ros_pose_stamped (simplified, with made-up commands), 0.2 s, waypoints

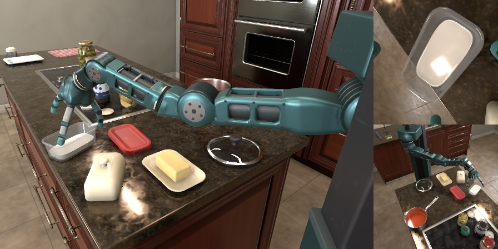R 241 724 97, 8 34 -94, -38 -86 -34, 148, tips 0 -84 153, 73 42 153, -73 42 153. Camera -445 298 478, 88 10 -46, 12 -99 2
pose: {position: {x: 0.2413, y: 0.7239, z: 0.0973}, orientation: {x: -0.964, y: 0.199, z: -0.004, w: 0.175}}
gripper: {position: 0.1478}
thumb: {thumb_x: 0.0000, thumb_y: -0.0842, thumb_z: 0.1525}
index: {index_x: 0.0727, index_y: 0.0420, index_z: 0.1526}
middle: {middle_x: -0.0727, middle_y: 0.0420, middle_z: 0.1526}

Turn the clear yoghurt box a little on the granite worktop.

pose: {position: {x: 0.2420, y: 0.7245, z: 0.0618}, orientation: {x: -0.964, y: 0.199, z: -0.004, w: 0.174}}
thumb: {thumb_x: 0.0000, thumb_y: -0.0841, thumb_z: 0.1526}
